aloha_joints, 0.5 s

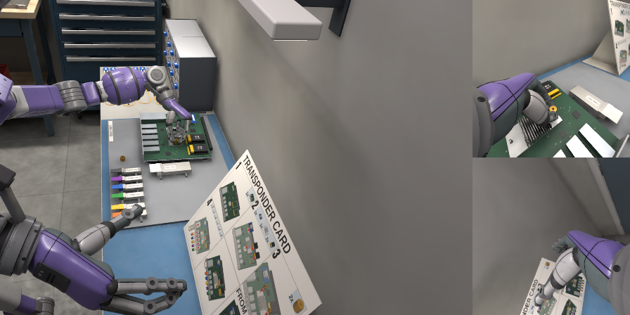R joints 38 75 41 139 -114 95 -42, 421 -356 414, 86 43 -27, 35 -89 -30, 96, tips 15 -12 123, 21 106 124, 4 106 125, -13 107 122. L joints 72 49 -22 53 94 -81 -27, 563 373 53, -19 -49 -85, -93 37 0, 3, tips 14 -34 124, 16 -59 125, 7 -45 63, -10 -43 56. Torso joints 438. Base. Camera 397 -669 815, 28 74 -61, 96 -26 11
[1.255, 0.855, -0.380, 0.917, 1.646, -1.422, -0.476, 0.03, 0.014, -0.034, 0.124, 0.016, -0.059, 0.125, 0.007, -0.045, 0.063, -0.010, -0.043, 0.056, 0.671, 1.309, 0.714, 2.422, -1.996, 1.660, -0.738, 1.00, 0.015, -0.012, 0.123, 0.021, 0.106, 0.124, 0.004, 0.106, 0.125, -0.013, 0.107, 0.122, 0.438, 0.000, 0.000, 0.000]

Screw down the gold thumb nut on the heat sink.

[1.048, 0.949, -0.307, 1.197, 1.618, -1.202, -0.169, 0.08, 0.015, -0.031, 0.123, 0.016, -0.063, 0.125, 0.007, -0.045, 0.063, -0.010, -0.041, 0.057, 0.671, 1.308, 0.715, 2.422, -1.996, 1.661, -0.738, 1.00, 0.015, -0.012, 0.123, 0.021, 0.106, 0.124, 0.004, 0.106, 0.125, -0.013, 0.107, 0.122, 0.438, 0.000, 0.000, 0.000]
